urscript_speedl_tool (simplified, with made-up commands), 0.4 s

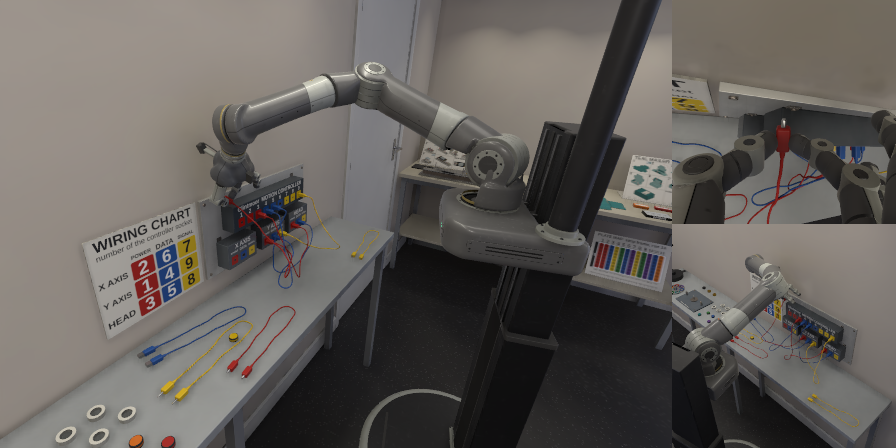R -289 365 965, -25 83 51, 43 -37 82, 10, tips 0 -19 176, 30 95 176, 0 15 178, -30 94 176. Base. Camera 1523, 2 41 91, 100 -6 0

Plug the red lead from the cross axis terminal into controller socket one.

speedl(in_tool([-0.006, 0.001, 0.023, -0.01, -0.01, 0.02]), a=5)
rq_move(255)
set_thumb([0.000, -0.003, 0.001])
set_index([0.000, 0.000, 0.000])
set_middle([0.000, 0.004, 0.002])
set_ring([0.000, 0.000, 0.000])
set_base([0.000, 0.000, 0.000])
